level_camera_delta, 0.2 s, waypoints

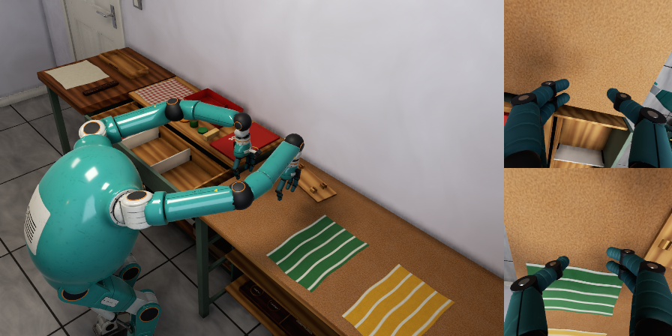R 186 1144 1335, -3 100 2, 60 0 80, 55, tips 0 -37 146, 12 35 147, -12 35 147. L 21 1147 1459, 5 100 -3, -57 0 -82, 55, tips 0 37 145, 12 -35 147, -12 -35 147. Base. Camera 2082, 3 61 79, 100 -5 0

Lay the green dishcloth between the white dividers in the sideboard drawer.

R500500500t500500500i500500500m500500500 L500500500500500500501t500501500i500500500m500500500 B520468483
